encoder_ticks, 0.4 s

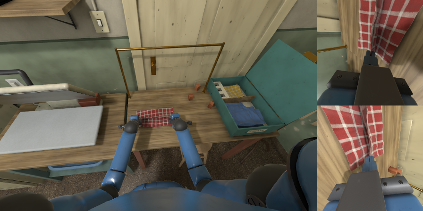R joints -9 -2 97 -6 -51 -82, 580 -157 45, 71 3 -71, 71 3 71, 2. L joints -16 2 92 -11 -51 -74, 592 103 43, 70 -5 -71, -71 5 -70, 2. Torso joints 711. Base. Head -6 53. Camera 104 -7 829, 60 -6 -79, -10 -100 0
1949,2029,3150,1980,1472,1120,2,1867,2071,3100,1924,1469,1202,2,711,0,0,2048,1984,2646

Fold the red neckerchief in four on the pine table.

1945,2005,3151,1970,1505,1131,0,1857,2044,3106,1902,1502,1230,0,711,0,0,2048,1984,2647
